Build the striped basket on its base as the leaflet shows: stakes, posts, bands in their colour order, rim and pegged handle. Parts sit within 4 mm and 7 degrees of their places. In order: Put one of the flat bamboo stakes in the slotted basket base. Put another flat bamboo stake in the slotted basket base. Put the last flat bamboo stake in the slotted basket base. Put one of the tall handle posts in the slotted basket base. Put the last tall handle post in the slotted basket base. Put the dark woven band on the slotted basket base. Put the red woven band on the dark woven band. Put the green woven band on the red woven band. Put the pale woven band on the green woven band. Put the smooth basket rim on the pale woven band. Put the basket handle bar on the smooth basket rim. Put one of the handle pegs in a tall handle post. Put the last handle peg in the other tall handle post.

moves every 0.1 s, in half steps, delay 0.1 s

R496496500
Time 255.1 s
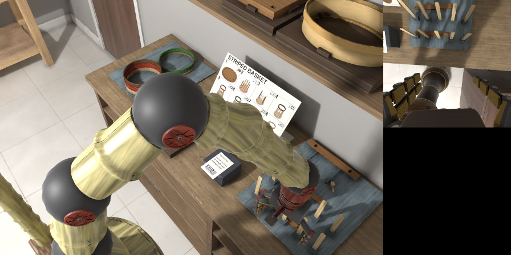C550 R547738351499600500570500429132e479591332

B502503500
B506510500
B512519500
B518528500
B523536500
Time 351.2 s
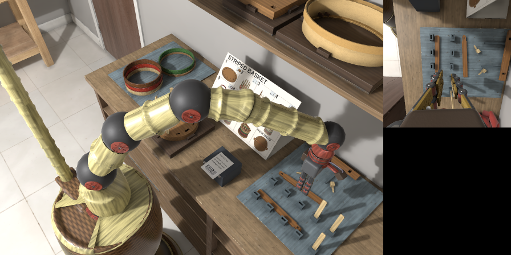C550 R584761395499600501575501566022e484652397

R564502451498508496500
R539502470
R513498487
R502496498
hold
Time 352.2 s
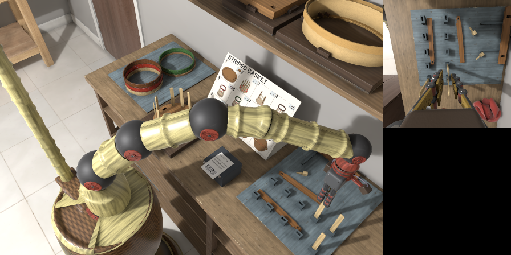C550 R597762386500600500577500563022e495664392

R494496502
hold
hold
hold
R498506500
R500520498
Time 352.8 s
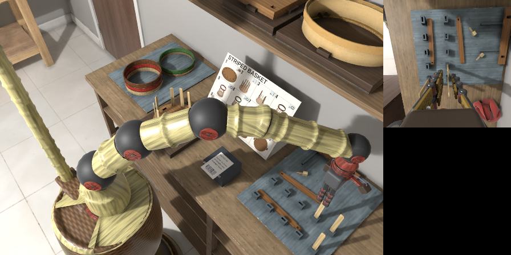C550 R597762387500600500577500563022e495664392

R498532498
R498536500
R496532500
R496524500500500500478
R496512500
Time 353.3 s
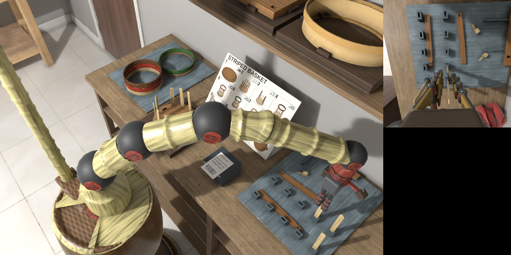C550 R597770386500600500577500563022e497667392

hold
hold
hold
hold
hold
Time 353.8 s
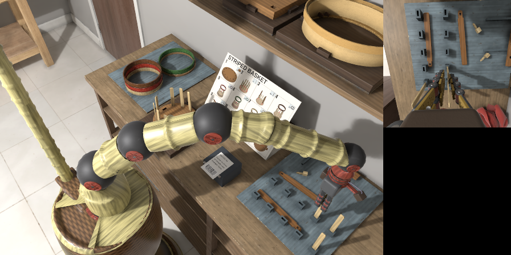C550 R597772387500600500577500563009e498668392

hold
R498494500
R496484500
R496470500
R496458500
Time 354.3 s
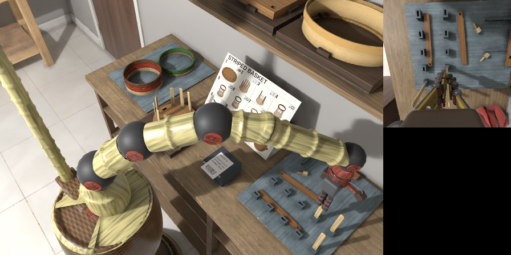C550 R597772387500600500577500563004e498668392

R496450500
R490432506500502500500
R481418519500504500500
R456430546500506500500
R433454573500508500500
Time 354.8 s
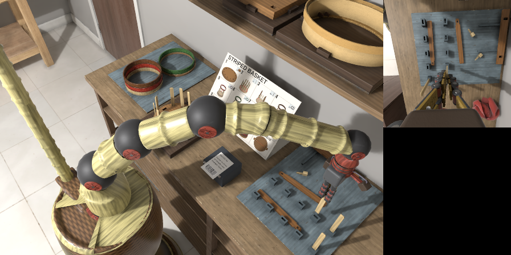C550 R595757388500600500578500562004e493661393

R420478590500512500500
R416490592502512502500
R414498592502512502500
R416498592502512502500
R414496594502512502500
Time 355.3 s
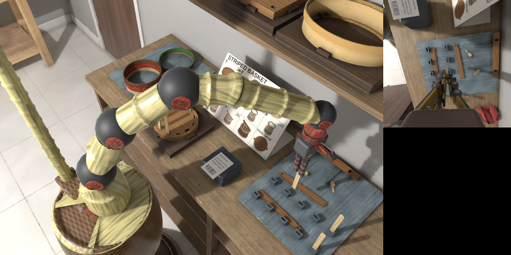C550 R573751414501600500585499553004e473643405

R414494594502514500500
R414496594500514500500
R414496594500512502500
R414498594502512502500
R416496594502512502500
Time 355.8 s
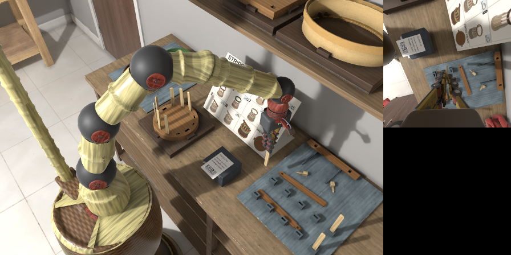C550 R552751437501600499590499543004e460636412

R414496592502512500500
R414496594502512500500
R414496594502512502500
R416496596502512502500
R416498594502512502500
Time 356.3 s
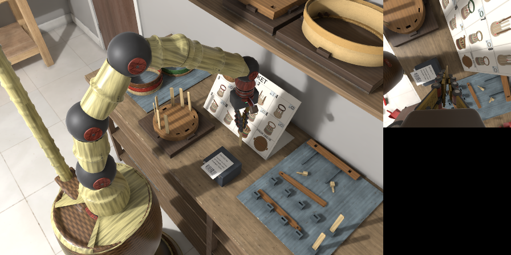C550 R529751462502600499595498532004e446631419

R416496594502512500500
R414498594502512500500
R416498594502512502500
R418502592504512502500
R422508590504510502500
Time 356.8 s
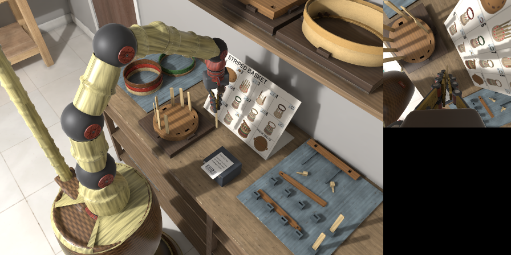C550 R504751490503600499598498520004e436630428

R428516581
R437520571502502502500
R454518550502502502500
R471512531
R487504513
